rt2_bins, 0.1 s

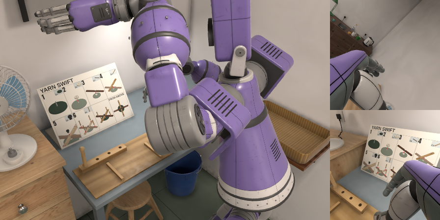R 450 -103 235, -4 56 -83, 100 7 0, 20, tips 15 22 124, 15 71 126, 6 43 74, -10 40 66. L 334 360 784, 98 -7 -20, -5 -100 6, 96, tips 15 12 123, 21 -106 124, 4 -106 125, -13 -107 122. Base. Camera -284 824 1014, 47 -67 -57, -82 -58 0

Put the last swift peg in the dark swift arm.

0 128 129 128 128 127 128 202 128 128 128 128 128 128 128 128 128 128 128 128 128 128 128 128 128 128 0 128 128 128 128 128 128 128 128 128 128 128 128 128 128 128
